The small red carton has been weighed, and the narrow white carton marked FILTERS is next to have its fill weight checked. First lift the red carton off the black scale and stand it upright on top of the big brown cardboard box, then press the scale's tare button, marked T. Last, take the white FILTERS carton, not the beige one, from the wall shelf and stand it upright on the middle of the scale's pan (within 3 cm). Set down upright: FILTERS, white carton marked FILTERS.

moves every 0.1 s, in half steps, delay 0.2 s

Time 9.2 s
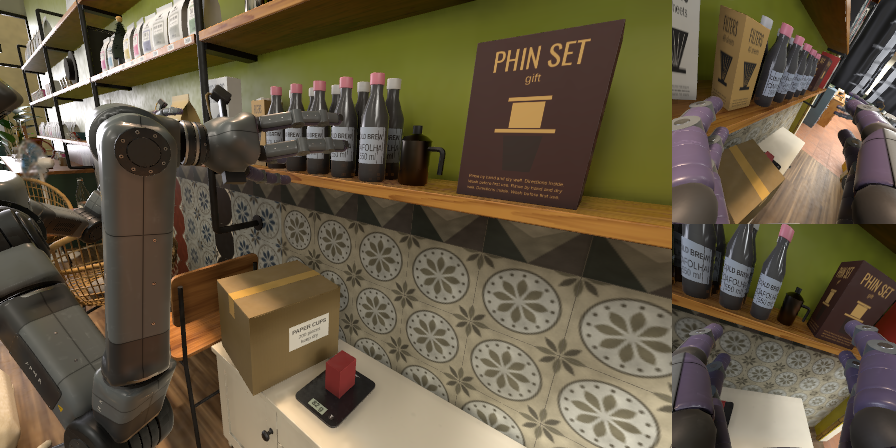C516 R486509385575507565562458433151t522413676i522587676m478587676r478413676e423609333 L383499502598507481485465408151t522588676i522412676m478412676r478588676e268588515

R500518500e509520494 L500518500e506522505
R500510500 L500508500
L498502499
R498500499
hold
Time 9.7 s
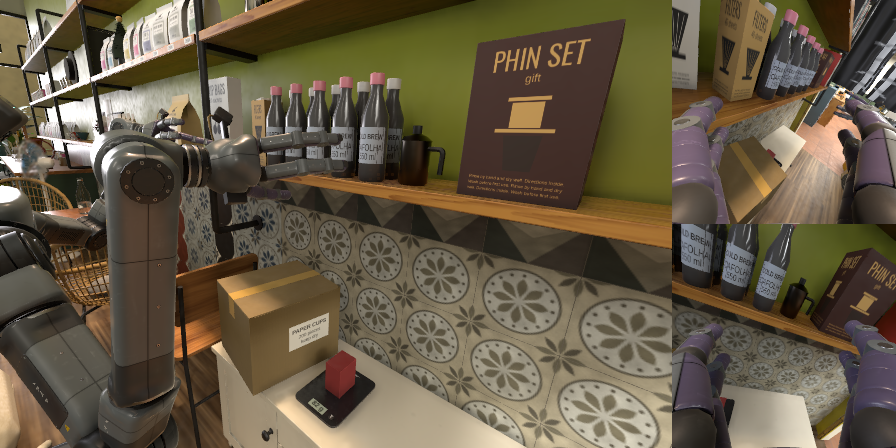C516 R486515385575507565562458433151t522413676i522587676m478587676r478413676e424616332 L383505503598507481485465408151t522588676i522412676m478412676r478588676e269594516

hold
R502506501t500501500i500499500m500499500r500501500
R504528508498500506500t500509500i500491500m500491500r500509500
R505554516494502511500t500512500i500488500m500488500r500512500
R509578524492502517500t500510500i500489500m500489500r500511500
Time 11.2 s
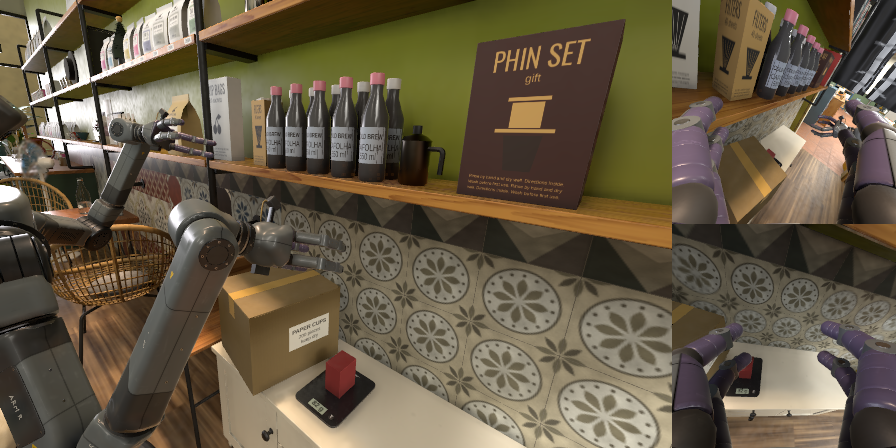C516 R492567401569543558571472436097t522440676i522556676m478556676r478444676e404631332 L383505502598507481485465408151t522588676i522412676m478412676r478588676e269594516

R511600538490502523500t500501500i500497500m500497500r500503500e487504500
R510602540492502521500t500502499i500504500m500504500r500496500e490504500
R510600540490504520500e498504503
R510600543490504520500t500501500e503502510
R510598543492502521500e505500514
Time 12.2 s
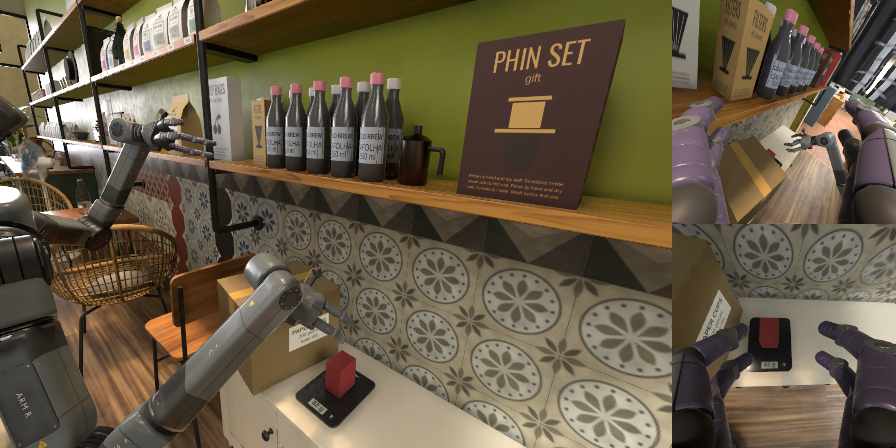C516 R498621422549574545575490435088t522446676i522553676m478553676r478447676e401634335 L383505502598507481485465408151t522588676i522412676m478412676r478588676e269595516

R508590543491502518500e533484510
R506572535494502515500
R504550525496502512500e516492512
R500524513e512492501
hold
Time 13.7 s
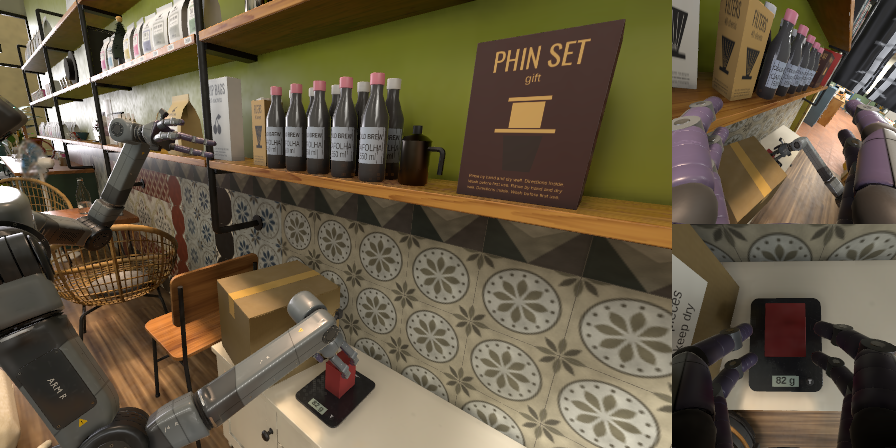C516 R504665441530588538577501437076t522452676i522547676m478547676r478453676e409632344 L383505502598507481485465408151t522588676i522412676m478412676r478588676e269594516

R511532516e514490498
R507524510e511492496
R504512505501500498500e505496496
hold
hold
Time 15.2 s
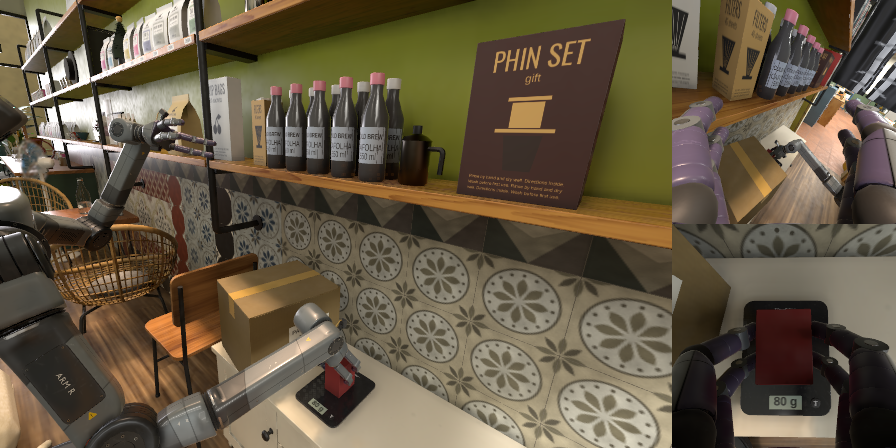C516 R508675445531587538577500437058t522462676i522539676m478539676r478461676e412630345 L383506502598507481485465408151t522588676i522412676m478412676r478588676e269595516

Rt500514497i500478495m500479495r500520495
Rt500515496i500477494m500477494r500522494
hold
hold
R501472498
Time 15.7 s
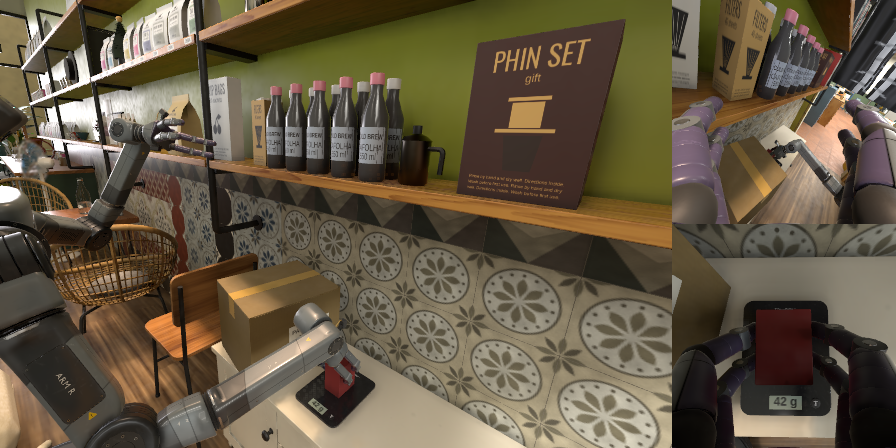C516 R508675445531587538577500437054t522464676i522537676m478537676r478463676e412630345 L383506502598507481485465408151t522588676i522412676m478412676r478588676e269595516

R501440498
R503412500e520484500
R500400500e524484505
R500392500e530478507
R504390498500498500500e534474508
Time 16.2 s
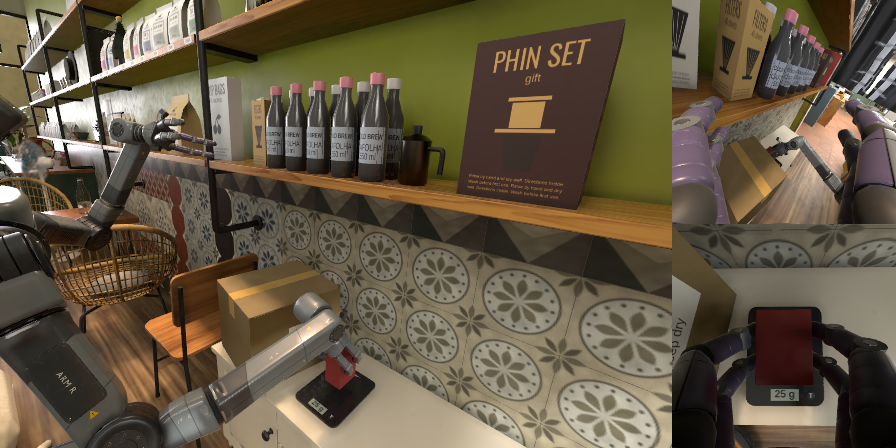C516 R508664445531587538577500437054t522464676i522537676m478537676r478463675e414628345 L383506502598507481485465408151t522588676i522412676m478412676r478588676e269595516

R505390496e536472512
R502392497499498502500e538470516
R504390498e538466519
R503392500
R499392502500498500500e549446502
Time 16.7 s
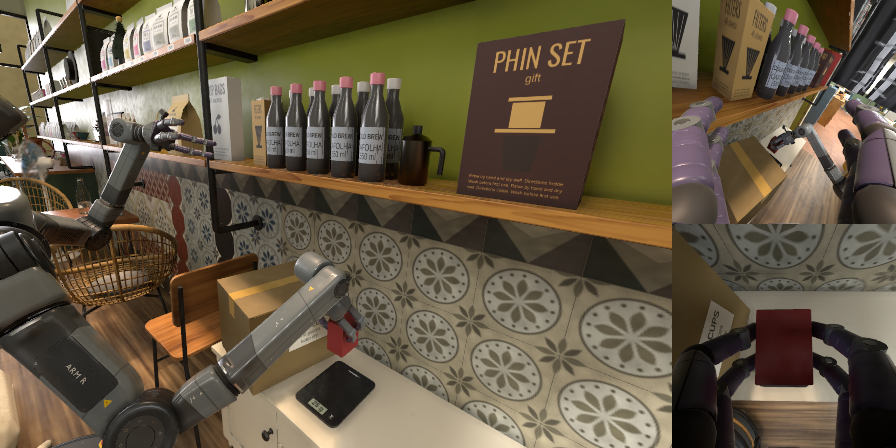C516 R508635444531587539578500437054t522464676i522537676m478537676r478463675e423622347 L383506502598507481485465408151t522588676i522412676m478412676r478588676e269595516

R490394507e548442499
R471402518e543444500
R449418534500498500500e534454508
R431446548e525464506
R418472556502498501500e512482517
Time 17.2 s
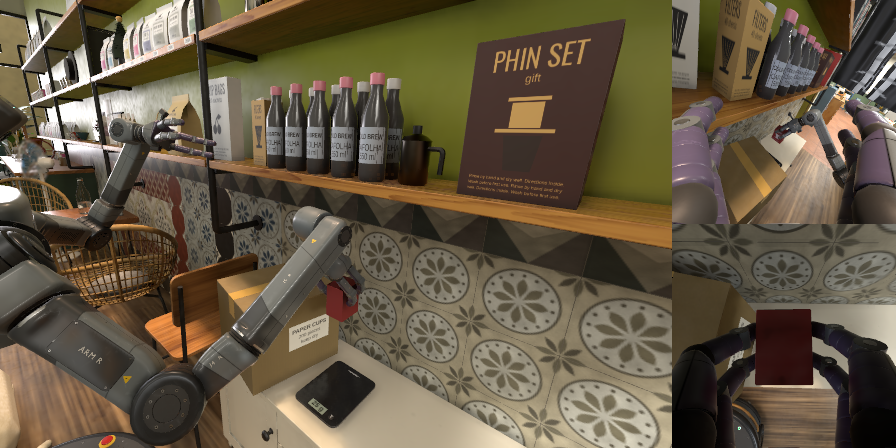C516 R506606446531587539579500438054t522464676i522537676m478537676r478463675e435608348 L383505502598507481485465408151t522588676i522412676m478412676r478588676e269595516

R413488560502498501500e508488516
R410496563e508488519
R412500561500498500500e504498531
R409500562e504496535
R409502562502498501500e506490535
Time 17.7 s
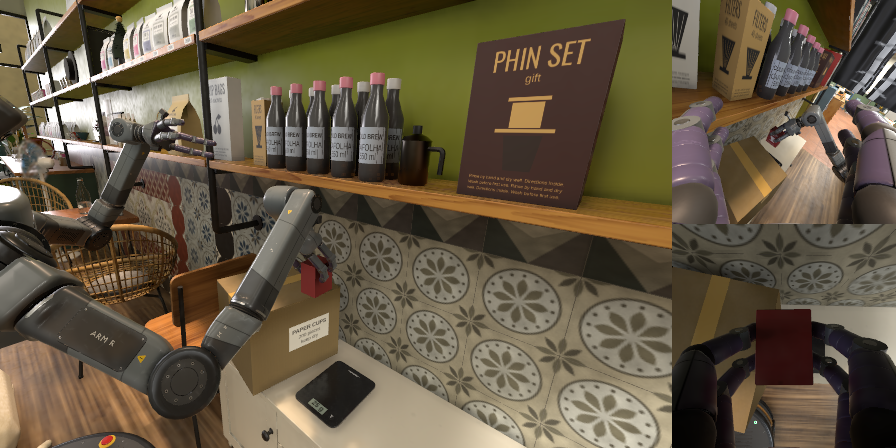C516 R484598461530587539579500439054t522464676i522537676m478537676r478463675e439602352 L383506502598507481485465408151t522588676i522412676m478412676r478588676e269595516

R413502560502498501500e509484534
R419508554e507486538
R430516547e499498534
R454534531
R483546512502498501500
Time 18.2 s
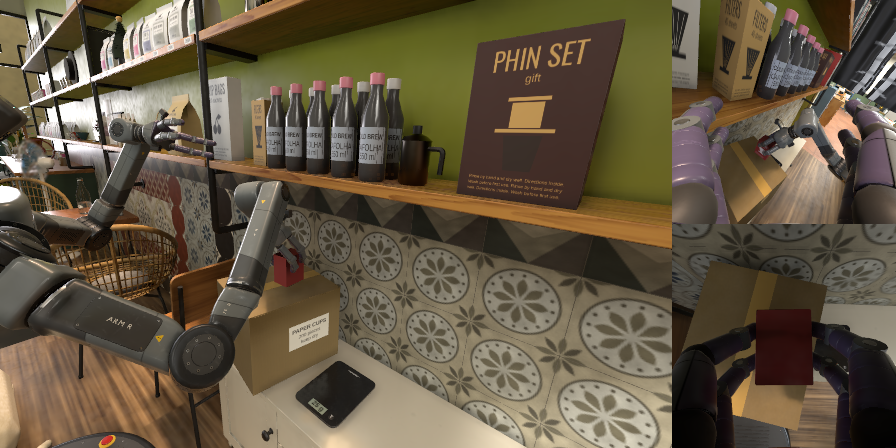C516 R463599477530587539580499440054t522464676i522537676m478537676r478463675e441599363 L383506502598507481485465408151t522588676i522412676m478412676r478588676e269594516

R497542500
R501526498
R500514500
R500508500
hold
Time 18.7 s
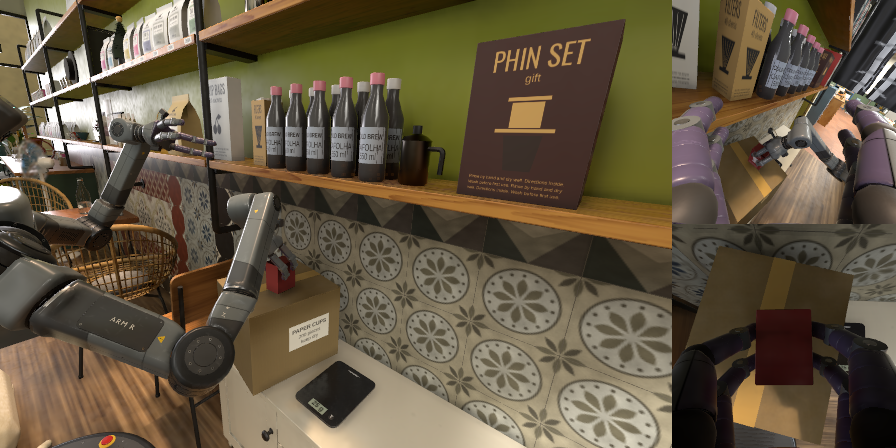C516 R455609482529587540580500440054t522464676i522537676m478537676r478463675e440602363 L383506502598507481485465408151t522588676i522412676m478412676r478588676e269595516

hold
hold
hold
Rt500511497i500483496m500484496r500516496
Rt500504499i500494499m500494499r500506499
Rt500499500i500501500m500501500r500499500
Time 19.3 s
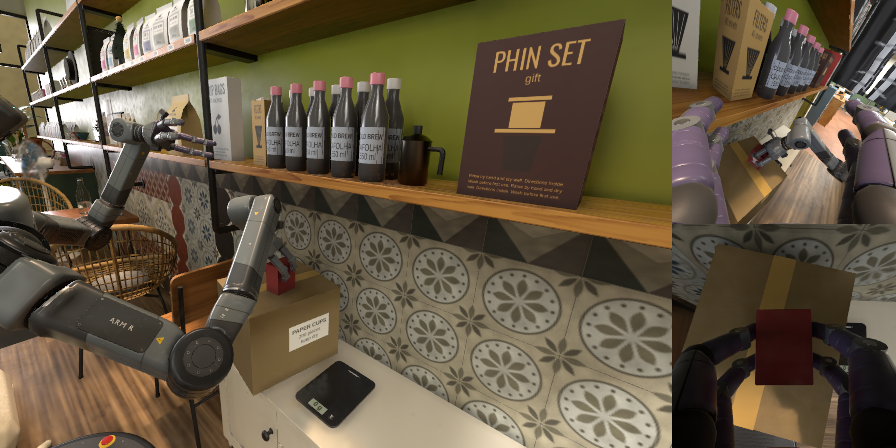C516 R455610482529587540580500440054t522464676i522537676m478537676r478463675e439602362 L383506502598507481485465408151t522588676i522412676m478412676r478588676e269595516

Rt500498500i500502500m500502500r500498500
Rt500497500i500503500m500503500r500497500
Rt500496500i500504500m500504500r500496500
Rt500494500i500505500m500506500r500494500
Rr500496500
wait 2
R498496499t500496500i500505500m500504500r500495500
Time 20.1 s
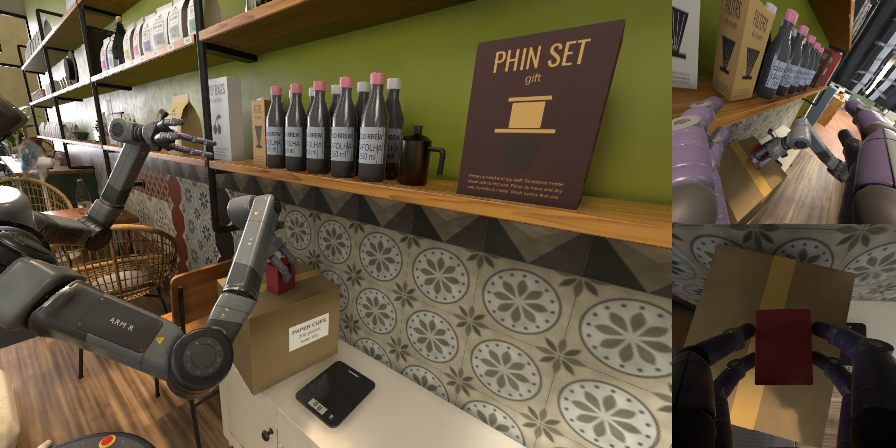C516 R455610482529587540580500440070t522455676i522544676m478545676r478456676e440602362 L383506502598507481485465408151t522588676i522412676m478412676r478588676e269595516

R493478490t500494500i500506500m500506500r500494500
R487454480
R485432466i500503500
R492424451e521458478
R515440434499502502500e520456453
R538464419499506502500
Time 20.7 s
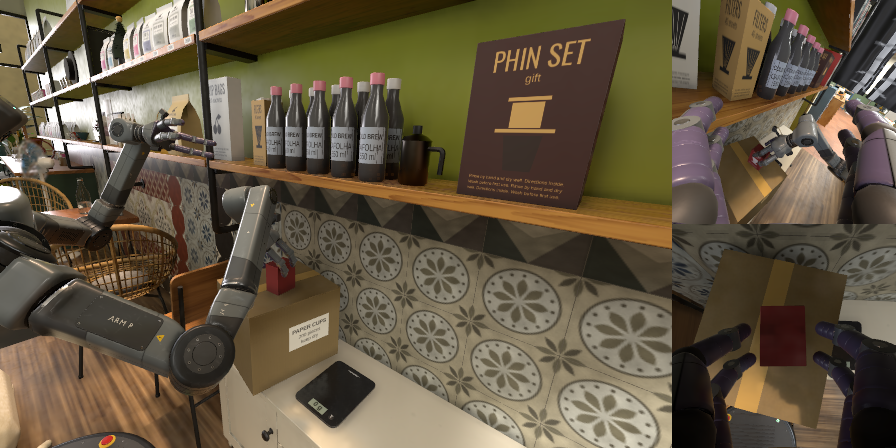C516 R452601478530587540580500440081t522449676i522550676m478550676r478450676e441599361 L383506503598507481485465408151t522588676i522412676m478412676r478588676e269595516

R550488413499508502500
R558498413500510500500
R558502416500510500500e485488414
R556504419498508499500e480490423
R551512428497508500500e480482423
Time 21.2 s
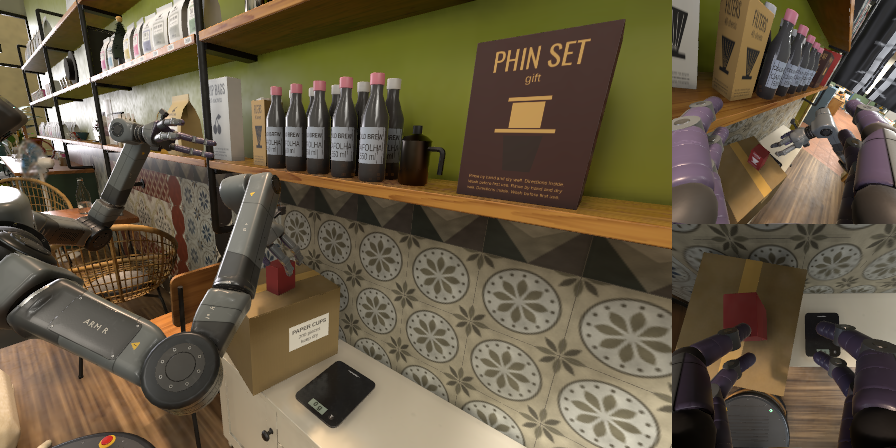C516 R460592459531587539577501437082t522449676i522550676m478550676r478450676e443590341 L383506502598507481484465408151t522588676i522412676m478412676r478588676e269595516

R548516436500508500500e479474424
R542520441500508500500e478462426
R536526449498506499500
R534532458498506499500
R533540460500508500500
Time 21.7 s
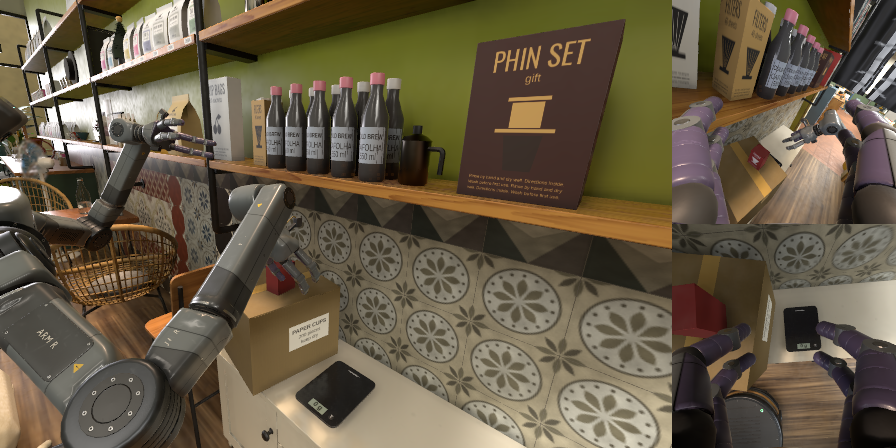C516 R475595439534586537572501431082t522449676i522550676m478551676r478450676e437584319 L383506502598507481484465408151t522588676i522412676m478412676r478588676e269595516

R536556459500510500500
R536576459498510499500
R535588466498510499500
R528596476498510499500e464546488
R524600485498510499500e469542492
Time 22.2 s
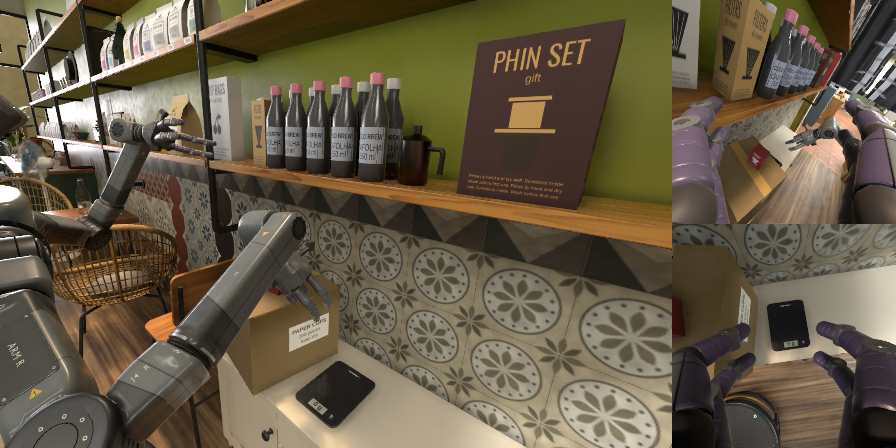C516 R485609426537586534567501425082t522449676i522550676m478551676r478450676e428591310 L383506502598507481484465408151t522588676i522412676m478412676r478588676e269595516

R520600490500508500500
R520602490500508500500
R520600490501508498500
R517600490501508498500e476530499
R517602490501508498500e476532505
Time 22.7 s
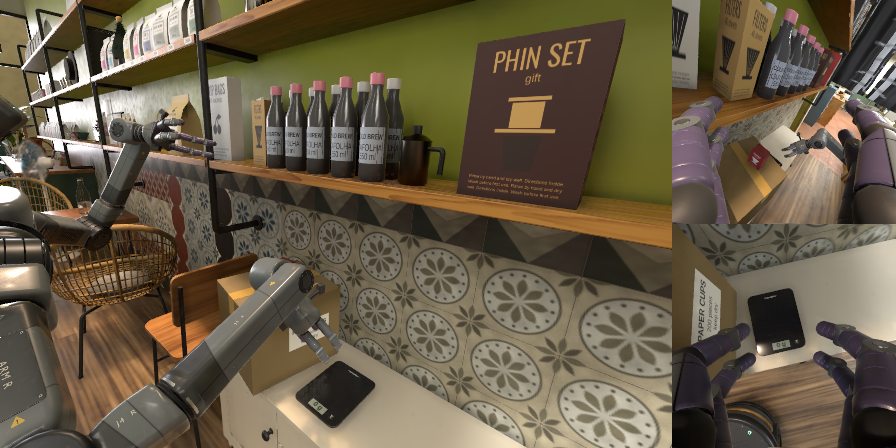C516 R492634421539587531561500421082t522449676i522550676m478551676r478450676e420601307 L383506502598507481485465408151t522588676i522412676m478412676r478588676e269595516

R519602492501510498500e480530507
R519600492500510497500e483528510
R519596492501508498500e485528514
R516590492501506498500e486528515
R512570494500506500500e489522512
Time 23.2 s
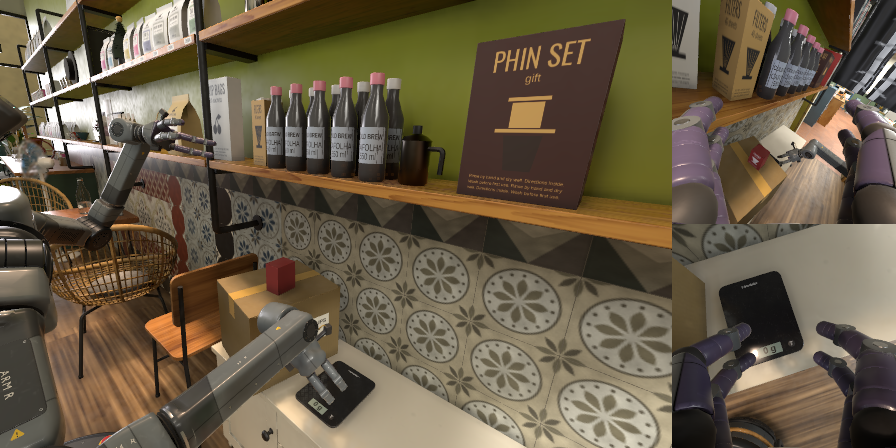C516 R498664418543586527553500415082t522449676i522550676m478551676r478450676e415609309 L383506502598507481485465408151t522588676i522412676m478412676r478588676e269595516

R508546496e492516511
R506522499501502498500e495508506
hold
hold
hold
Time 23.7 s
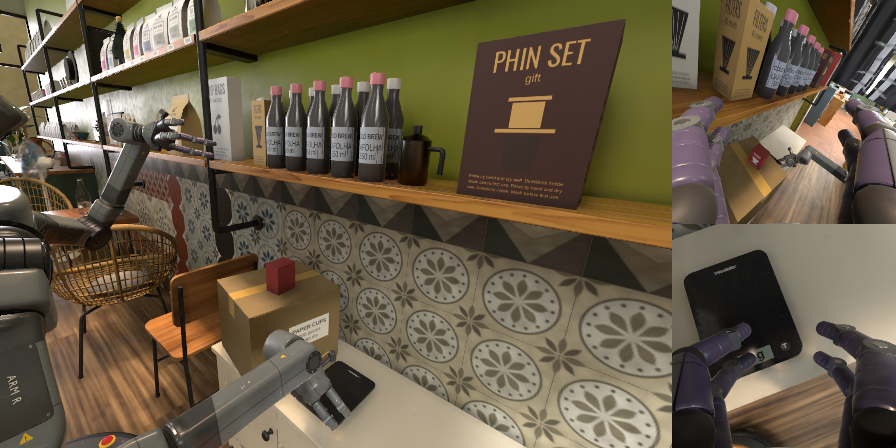C516 R501681416544586525550500413082t522449676i522550676m478551676r478450676e412614312 L383506502598507481485465408151t522588676i522412676m478412676r478588676e269594516

Rt500504502i500499501m500499501r500501501
Rt500525506i500491504m500491504r500506505
Rt500553504i500478510m500478510r500521510
Rt500572491i500470509m500470509r500530509
Rt500570476i500471505m500471506r500530505
Rt500544479i500481501
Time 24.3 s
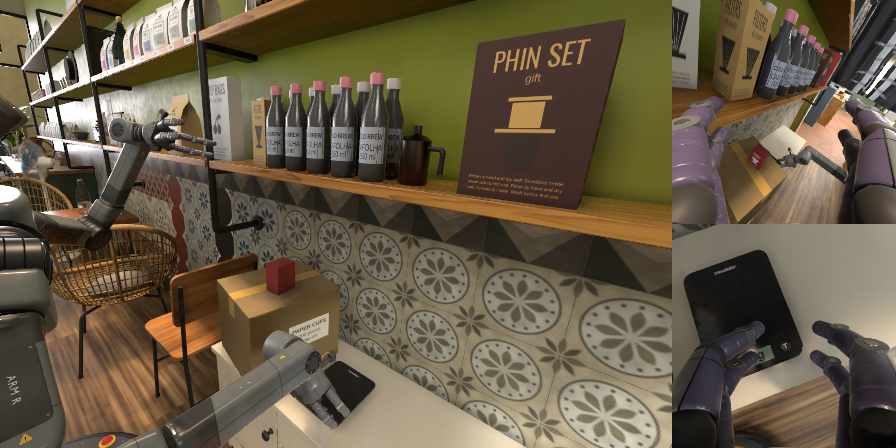C516 R501681417544586526549500413047t522476682i522543681m478543681r478456682e412614312 L383506502598507481485465408151t522588676i522412676m478412676r478588676e269595516

Ri500484499m500491500r500510500
Rt499519486i500477498m500490498r500508499
Rt495509492i500467489m500489491r500511491
Rt486492499i500468470m500491473r500508474
Rt483482500i500478450m500500454r500500454
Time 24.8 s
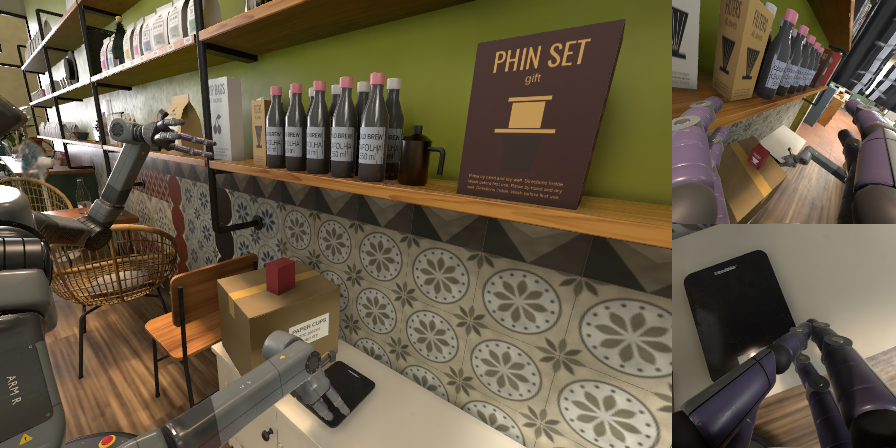C516 R501681417544586526549500413000t522527673i522538689m478514687r478486687e412614312 L383506502598507481485465408151t522588676i522412676m478412676r478588676e269595516

Rt484475502i500481448m500506453r500495453
Rt493484501i500494465r500498470
Rt496491501i500505492m500504491r500498491
Ri500503497m500503496r500497496
Rm500501498
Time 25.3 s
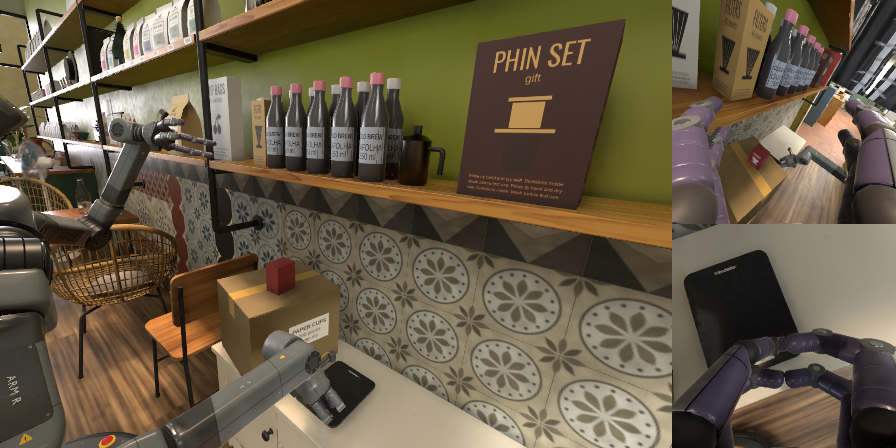C516 R501681417544586526549500413000t503503675i522511637m478510637r478490637e412614312 L383506502598507481485465408151t522588676i522412676m478412676r478588676e269595516

R500506500i500500497
R500518500t500501500
R498528499i500499499
R498528499t500501500
R498524499t500501501
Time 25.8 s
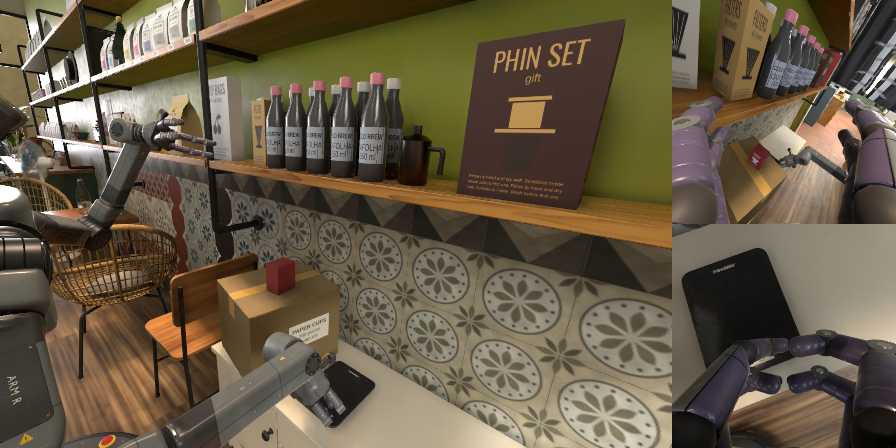C516 R501683417544586525549500413000t500499675i522515631m478513630r478487630e412614312 L383506502598507481485465408151t522588676i522412676m478412676r478588676e269595516

R500520500
R500516500
R500512500
R500510500
hold
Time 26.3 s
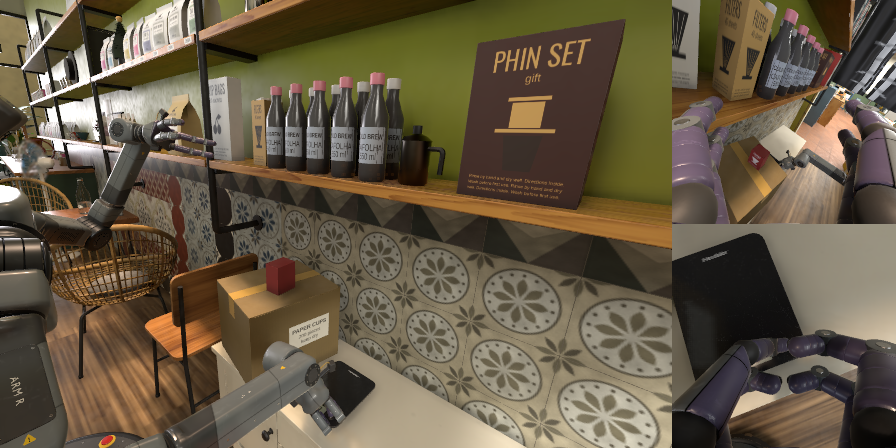C516 R501689416544586526550500413000t500500676i522514630m478513630r478487630e411616313 L383506502598507481485465408151t522588676i522412676m478412676r478588676e269594516

R500502497
R500486497t500498501
R501462498e505492494
R500436500e507486490
R500438500e510484490
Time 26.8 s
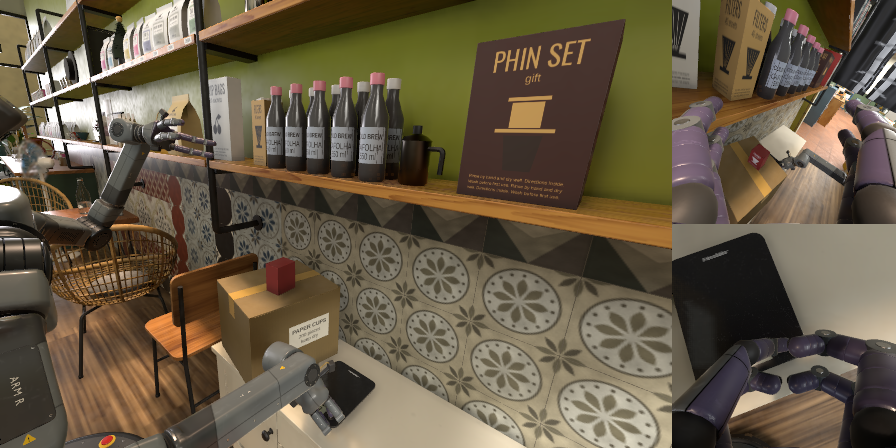C516 R500688416544586526550500413000t500501676i522514630m478513630r478487630e411615313 L383506502598507481485465408151t522588676i522412676m478412676r478588676e269595516

R502466501
hold
hold
hold
R494478488500490500500 L512474497504492505500t500492500i500508500m500508500r500492500
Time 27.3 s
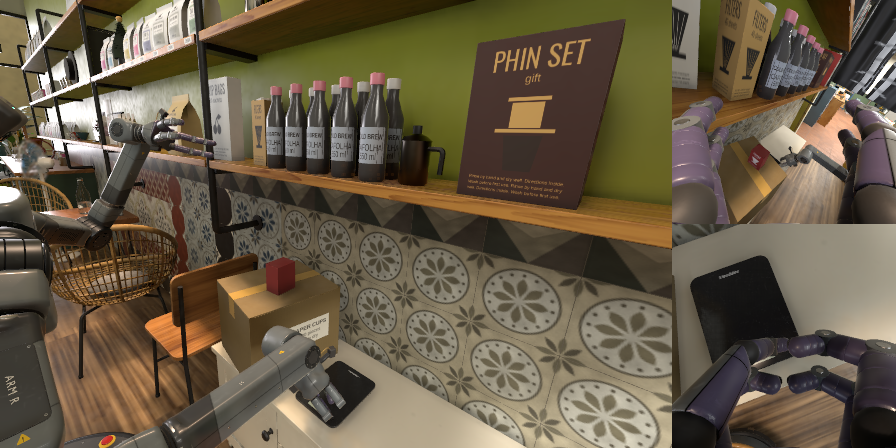C516 R501677416544586526550500413000t500500676i522514630m478513630r478487630e413613311 L383505502598507481485465408151t522588676i522412676m478412676r478588676e269595516

R488456473500480500500 L529448494506484509500t500488500i500512500m500512500r500488500
R485450464500476500500 L537434490509482512500t500489500i500511500m500511500r500489500e547410530
R482456461500476500500e479468454 L540434490509480512500t500492500i500511500m500511500r500489500e559408524
R482458461500474500500e471476458 L540432493509480512500t500495500i500511500m500511500r500489500
R478462456499474502500e466482459 L539430494509478512500t500495500i500511500m500511500r500489500
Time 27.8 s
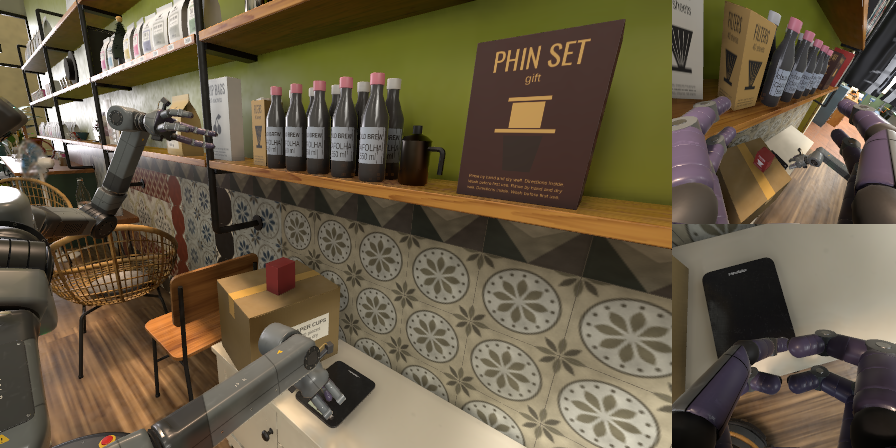C516 R499671413542586530557500418000t500500676i522514630m478513630r478487630e412606304 L387499502599512488493467406136t522577676i522423676m478423676r478577676e274581521

R476464449499474502500 L540426490510478513500t500494500i500511500m500511500r500489500
R474470451500476500500 L543426490510478513500t500493500i500511500m500511500r500489500
R481476458500480500500 L546422492509476514500t500492500i500510500m500510500r500490500
R485484466500484500500 L546422495511474516500t500491500i500505500m500505500r500495500
R492492481 L547422500514472515500t500491500i500503500m500503500r500497500
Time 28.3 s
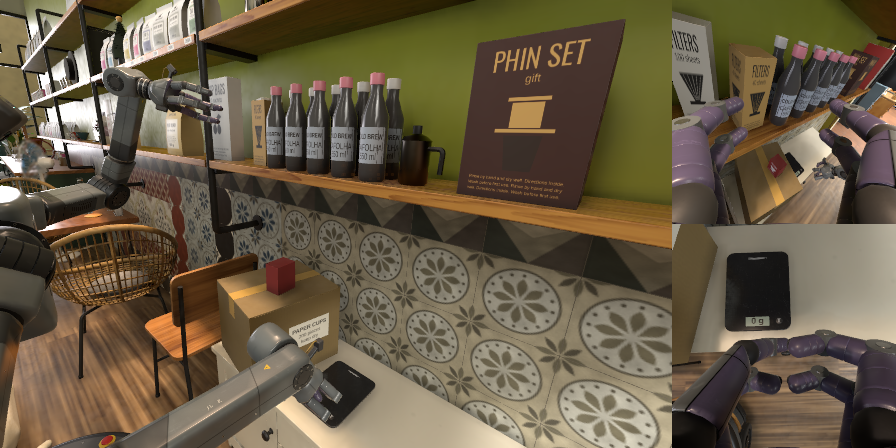C516 R492660400533586539577500436000t500500676i522514630m478513630r478487630e401602293 L400478501596525510516477404105t522566676i522441676m478441676r478559676e289552523

R498498493499498502500 L545426506515470516500t500502500
L540434517514468518500t500496500i500513499m500513499r500487499
L531446528512468517500t500498500i500501500m500501500r500499500
L520458540510466513500t500495500
L513468552507464508500t500497499
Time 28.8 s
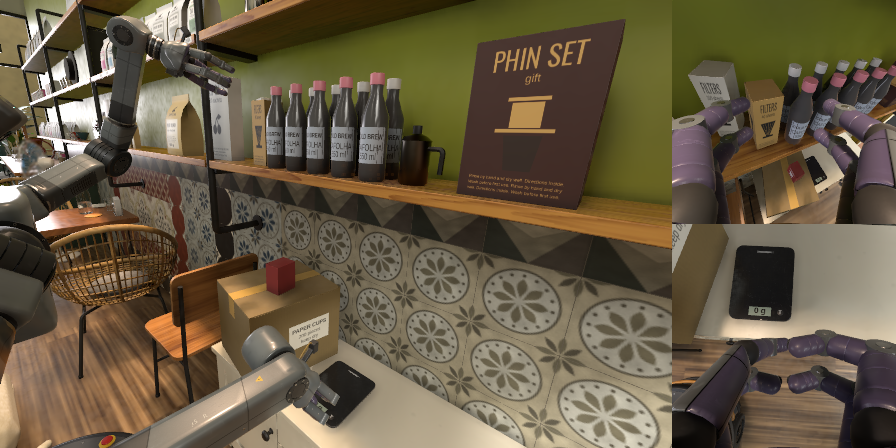C516 R490657396530586541581500442000t500500676i522514630m478513630r478487630e398601291 L410460502587536535540490409092t522559676i522447676m478447676r478553676e302520510

L504484568503462502500t500498500
L496500582503462500500t500499500e508486486
L487516590503464500500
L480526593501466498500
L478524576501472498500
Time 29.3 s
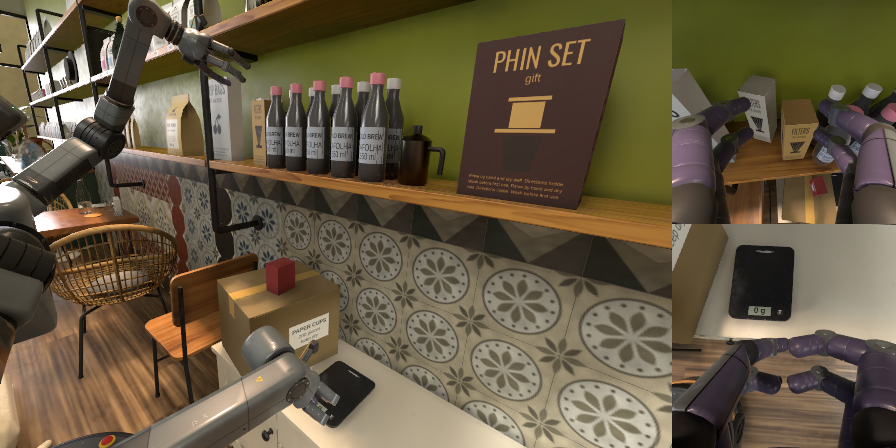C516 R490657396530586541581500441000t500500676i522514630m478513630r478487630e398601291 L414452517567541562568500427085t522553676i522448676m478448676r478552676e307507500

L483518552500482500500
L492510524
L498504506502496501500
L500500500
L500498500500500500500
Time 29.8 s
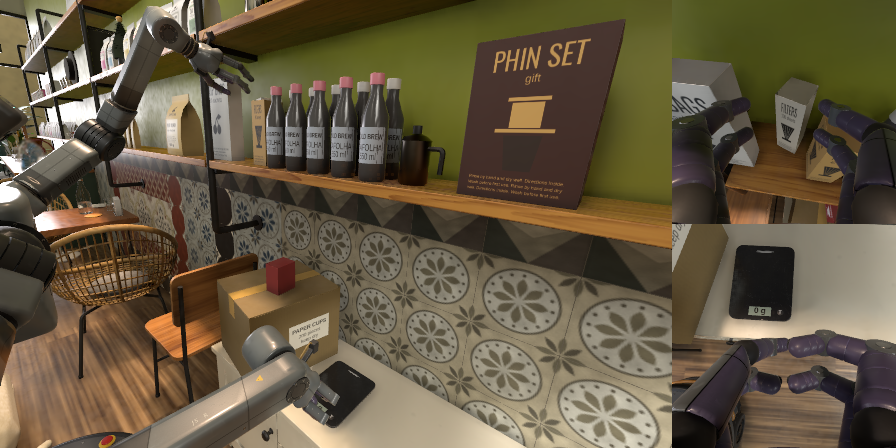C516 R490657396530586541581500441000t500500676i522514630m478513630r478487630e398601291 L409457537550541576583500445085t522553676i522448676m478448676r478552676e305508502

L500500503
L508508513497510500500
L518516526495520504500
L526522539494526505500
L529526544494528505500
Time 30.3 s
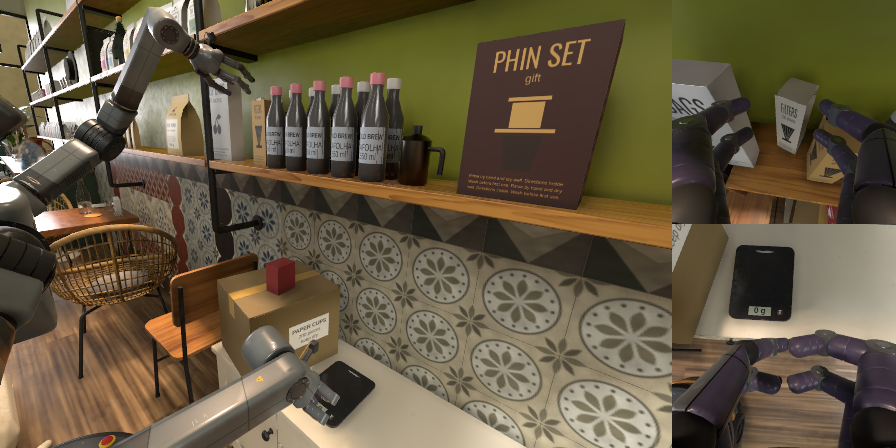C516 R490657396530586541581500441000t500500676i522514630m478513630r478487630e398601291 L409458538550541576583500445085t522553676i522448676m478448676r478552676e305509503

L530524540495524504500
L529522534495516504500
L532520531498510503500
L532524531498510503500
L528526529499514502500
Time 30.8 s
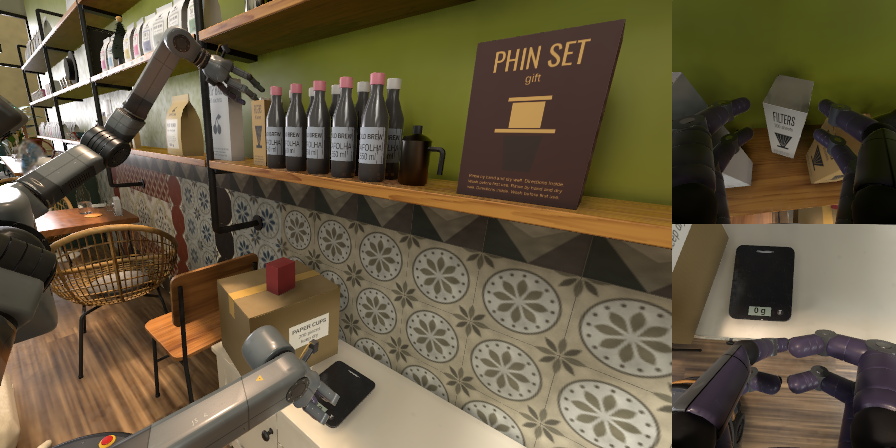C516 R490657396530586541581500441000t500500676i522514630m478513630r478487630e398601291 L418465548564548560569500427085t522553676i522448676m478448676r478552676e307514505

L525526526500518500500
L520522520500518497500
L513516512500514497500
L506508505
L502502501500502500500
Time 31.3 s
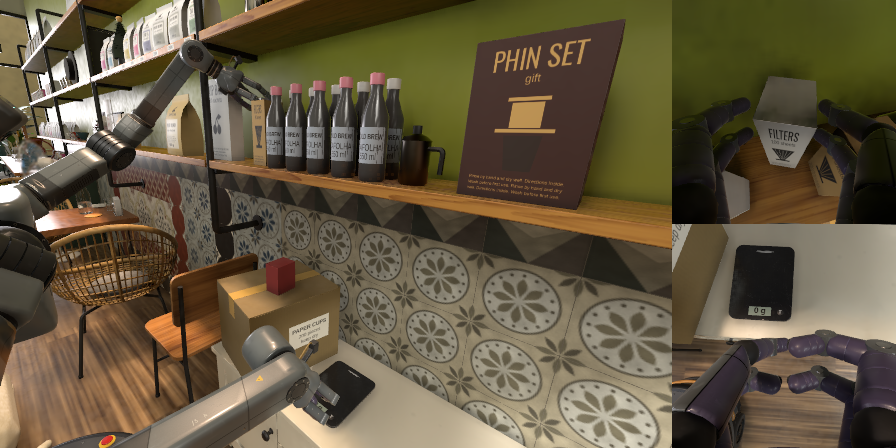C516 R490657396530586541581500441000t500500676i522514630m478513630r478487630e398601291 L426472555571550550558500418085t522553676i522448676m478448676r478552676e310517505

hold
Lt500496500i500504500m500504500r500496500
Lt500495500i500505500m500505500r500495500
Lt500495500i500505500m500505500r500495500
Lt500495500i500505500m500505500r500495500
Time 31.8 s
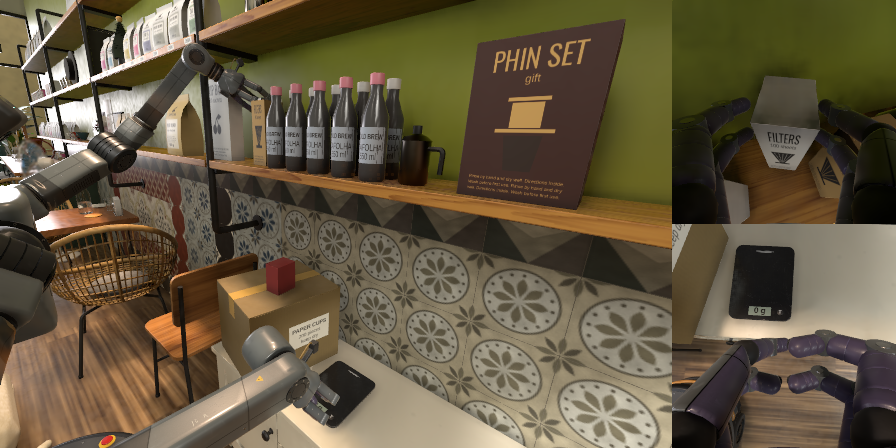C516 R490657396530586541581500441000t500500676i522514630m478513630r478487630e398601291 L427473556572550548555500417085t522552676i522448676m478448676r478552676e310518506

Lt500495500i500505500m500505500r500495500
Lt500495500i500505500m500505500r500495500
Lt500501500i500505500m500500499r500495500
Lt500497499i500504499m500504499r500496499
Lt500490498i500513498m500514498r500487498
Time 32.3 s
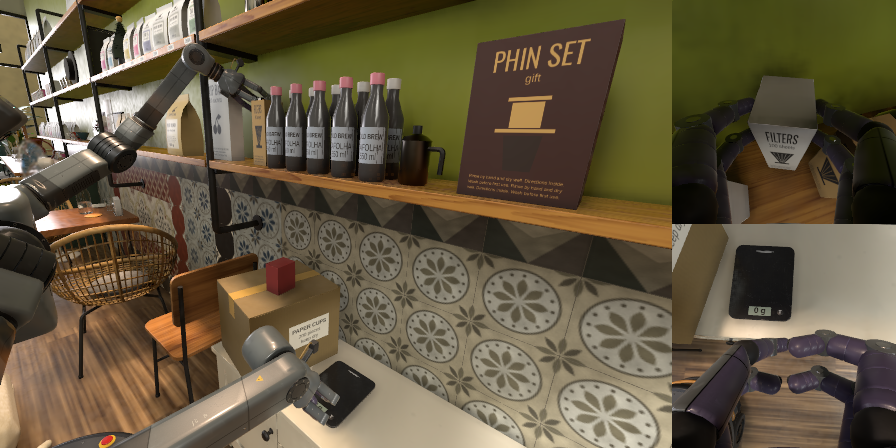C516 R490657396530586541581500441000t500500676i522514630m478513630r478487630e398601291 L427473556572550548555500417070t522546676i522456676m478454676r478544676e310518506

Lt500482497i500522495m500524496r500477495
Lt500481496i500525494m500527494r500474494
hold
Lm500525495
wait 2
L490482487
L476466472
R498498499 L458468446
L441482428502498501500e469514522
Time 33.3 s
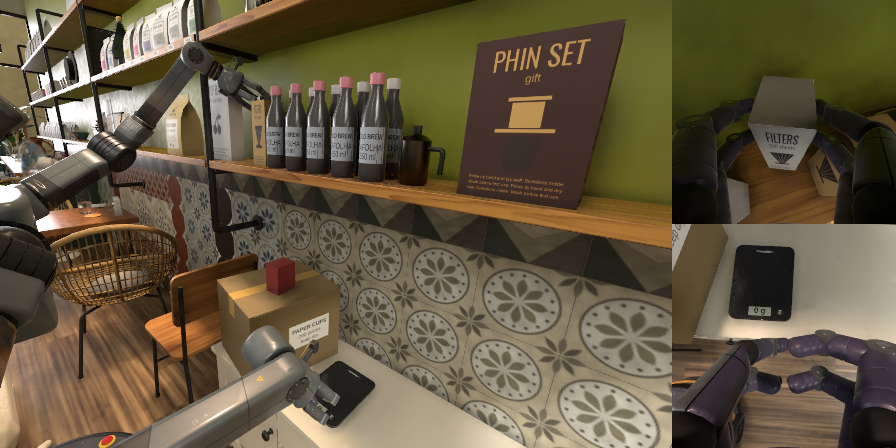C516 R490658396530586541581500441000t500500676i522514630m478513630r478487630e398601291 L426471554572550548555500417067t522544676i522458675m478456675r478542676e310518506

L435494424
L438498423500498500500
L440500420497498500500
L439498414
L440498407499498502500
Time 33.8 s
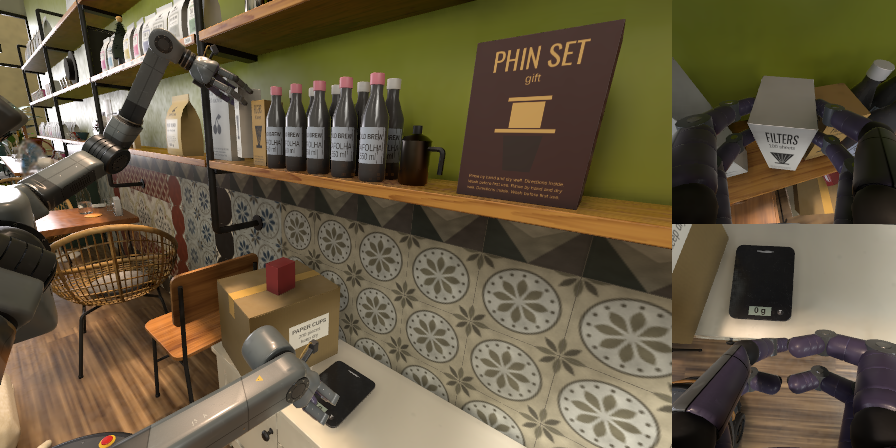C516 R490657396530586541581500441000t500500676i522514630m478513630r478487630e397601291 L410467535572549550557500418067t522544676i522458675m478456675r478542676e301520511

L442500404
L454506401
L470512397
L500524400499502502500e501480488
L532534407499504502500
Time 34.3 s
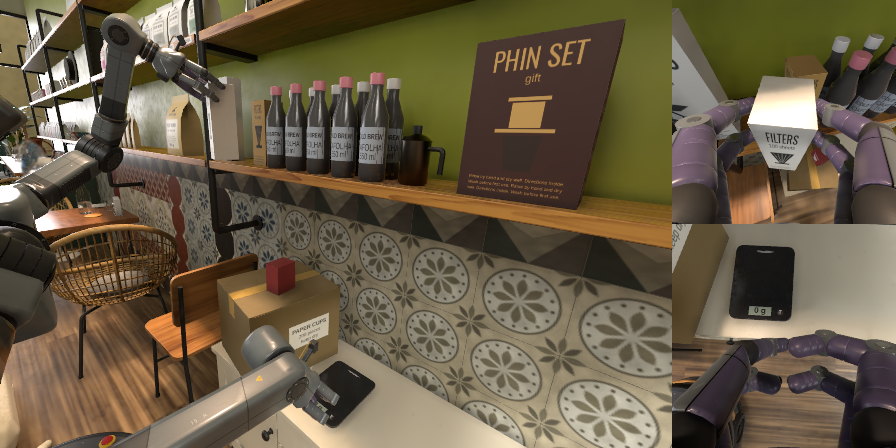C516 R490657396530586541581500441000t500500676i522514630m478513630r478487630e398601291 L396468510571549550558500418066t522544676i522458675m478456675r478542676e294520513

L559542422499506502500
L575546436499508502500
L580548443500508500500
L579548442500506500500
L577548440500506500500
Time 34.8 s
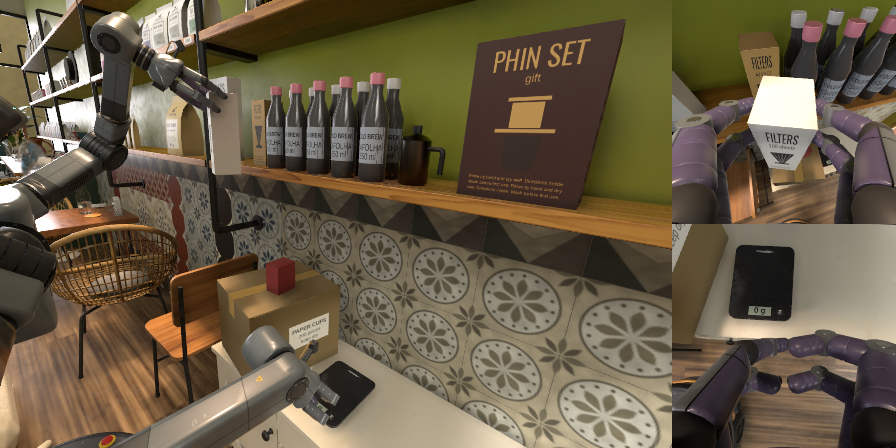C516 R490657396530586541581500441000t500500676i522514630m478513630r478487630e398601291 L409479487573550547554500416066t522544676i522458675m478456675r478542676e300517509

L577550440500508500500
L575556444498508499500
L571560446500506497500e549522484
L565564446501506498500e549526484
L564568445500508500500
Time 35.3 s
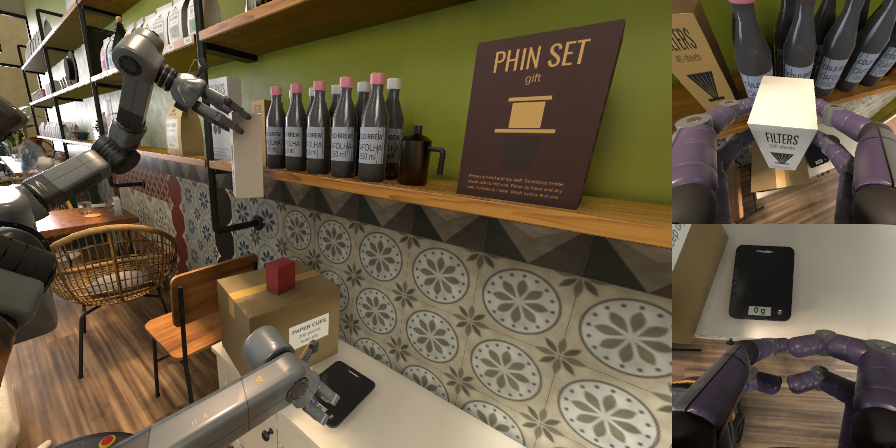C516 R490657396530586541581500441000t500500676i522514630m478513630r478487630e398601291 L430494471575550543549500413066t522544676i522458675m478456675r478542676e314519504

L560574447500508500500
L556576449501506498500
L552580451501506498500
L549584452498506499500
L546588455498506499500
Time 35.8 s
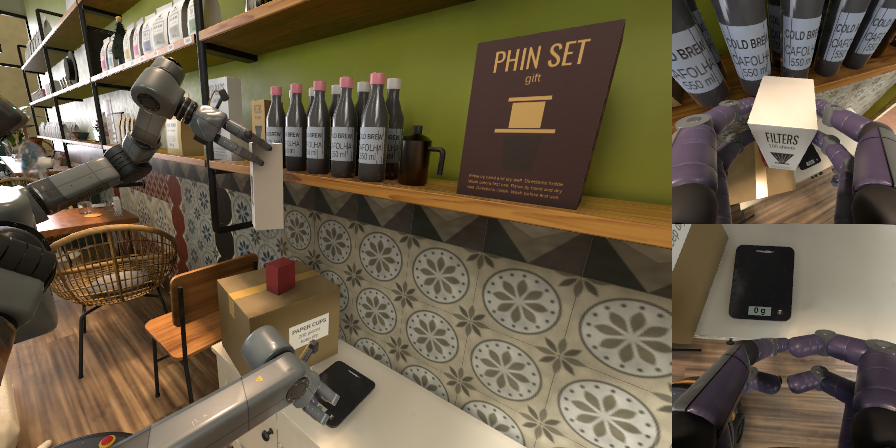C516 R490657396530586541581500441000t500500676i522514630m478513630r478487630e398601291 L445512458577550539545501411066t522544676i522458675m478456675r478542676e327526499

L544588455500506500500
L541588456500506500500e531538486
L541590456500506500500e532542484
L541590458500506500500
L542592464501506498500
